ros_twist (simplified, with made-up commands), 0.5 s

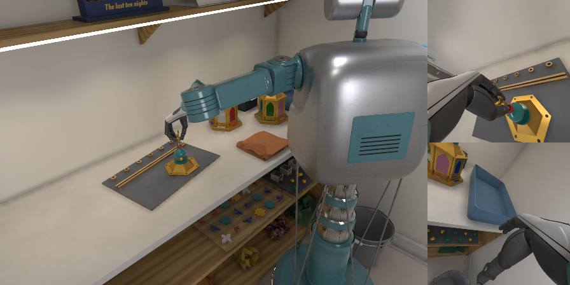R 399 -253 142, 0 0 -100, 100 0 0, 96, tips 15 -12 123, 21 106 124, 4 106 125. L 210 603 150, 0 -1 -100, -14 -99 1, 10, tips 15 -33 124, 21 -58 125, 4 -59 125. Base. Camera -878 512 733, 87 -4 -50, -8 -100 -6

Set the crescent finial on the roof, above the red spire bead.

right_twist: {linear: {x: 0.000, y: 0.000, z: 0.000}, angular: {x: 0.00, y: 0.00, z: 0.00}}
right_gripper: {position: 0.096}
right_thumb: {thumb_x: 0.000, thumb_y: 0.000, thumb_z: 0.000}
right_index: {index_x: 0.000, index_y: 0.000, index_z: 0.000}
right_middle: {middle_x: 0.000, middle_y: 0.000, middle_z: 0.000}
left_twist: {linear: {x: -0.004, y: 0.003, z: -0.017}, angular: {x: 0.00, y: 0.00, z: 0.11}}
left_gripper: {position: 0.000}
left_thumb: {thumb_x: 0.000, thumb_y: 0.000, thumb_z: 0.000}
left_index: {index_x: 0.000, index_y: 0.000, index_z: 0.000}
left_middle: {middle_x: 0.000, middle_y: 0.000, middle_z: 0.000}
cmd_vel: {linear: {x: 0.000, y: 0.000}, angular: {z: 0.000}}
